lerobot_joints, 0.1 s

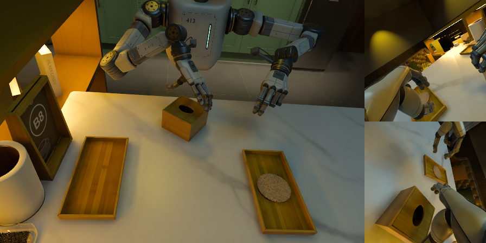R joints 58 29 -48 128 50 -100 13, 398 -41 109, 21 -22 -95, 58 81 -6, 96, tips 15 -36 106, 21 130 107, 4 130 109, -12 130 104, -30 122 87. L joints 70 82 -71 126 55 -29 43, 476 181 147, 41 -30 -86, -82 30 -49, 34, tips 15 -22 124, 23 -71 125, 6 -72 125, -10 -40 66, -21 -39 60. Torso joints 424. Camera 1107 -116 628, -75 7 -65, 2 100 9
{"right_j1.pos": 57.9, "right_j2.pos": 28.8, "right_j3.pos": -48.3, "right_j4.pos": 128.4, "right_j5.pos": 50.2, "right_j6.pos": -100.4, "right_j7.pos": 13.0, "right_grip.pos": 100, "right_thumb_x.pos": 14.7, "right_thumb_y.pos": -35.8, "right_thumb_z.pos": 106.2, "right_index_x.pos": 20.7, "right_index_y.pos": 129.9, "right_index_z.pos": 106.8, "right_middle_x.pos": 3.8, "right_middle_y.pos": 130.3, "right_middle_z.pos": 108.7, "right_ring_x.pos": -12.3, "right_ring_y.pos": 130.4, "right_ring_z.pos": 104.3, "right_little_x.pos": -29.8, "right_little_y.pos": 121.8, "right_little_z.pos": 87.4, "left_j1.pos": 69.6, "left_j2.pos": 81.9, "left_j3.pos": -71.1, "left_j4.pos": 125.9, "left_j5.pos": 54.6, "left_j6.pos": -28.5, "left_j7.pos": 43.2, "left_grip.pos": 36, "left_thumb_x.pos": 15.3, "left_thumb_y.pos": -22.2, "left_thumb_z.pos": 123.9, "left_index_x.pos": 23.2, "left_index_y.pos": -71.5, "left_index_z.pos": 125.3, "left_middle_x.pos": 6.1, "left_middle_y.pos": -71.8, "left_middle_z.pos": 124.8, "left_ring_x.pos": -9.9, "left_ring_y.pos": -40.2, "left_ring_z.pos": 66.1, "left_little_x.pos": -21.5, "left_little_y.pos": -39.2, "left_little_z.pos": 59.7, "t1.pos": 424.1}

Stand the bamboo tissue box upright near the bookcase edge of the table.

{"right_j1.pos": 54.9, "right_j2.pos": 30.0, "right_j3.pos": -49.8, "right_j4.pos": 128.5, "right_j5.pos": 47.6, "right_j6.pos": -97.5, "right_j7.pos": 12.4, "right_grip.pos": 100, "right_thumb_x.pos": 14.7, "right_thumb_y.pos": -36.0, "right_thumb_z.pos": 106.1, "right_index_x.pos": 21.2, "right_index_y.pos": 130.5, "right_index_z.pos": 106.8, "right_middle_x.pos": 3.7, "right_middle_y.pos": 130.4, "right_middle_z.pos": 108.6, "right_ring_x.pos": -12.0, "right_ring_y.pos": 131.0, "right_ring_z.pos": 104.4, "right_little_x.pos": -30.8, "right_little_y.pos": 124.8, "right_little_z.pos": 83.4, "left_j1.pos": 69.6, "left_j2.pos": 81.9, "left_j3.pos": -71.1, "left_j4.pos": 126.0, "left_j5.pos": 54.6, "left_j6.pos": -28.5, "left_j7.pos": 43.2, "left_grip.pos": 36, "left_thumb_x.pos": 15.7, "left_thumb_y.pos": -22.0, "left_thumb_z.pos": 124.0, "left_index_x.pos": 23.2, "left_index_y.pos": -71.4, "left_index_z.pos": 125.3, "left_middle_x.pos": 6.0, "left_middle_y.pos": -71.7, "left_middle_z.pos": 124.8, "left_ring_x.pos": -9.9, "left_ring_y.pos": -40.3, "left_ring_z.pos": 65.5, "left_little_x.pos": -21.1, "left_little_y.pos": -39.3, "left_little_z.pos": 59.1, "t1.pos": 424.1}
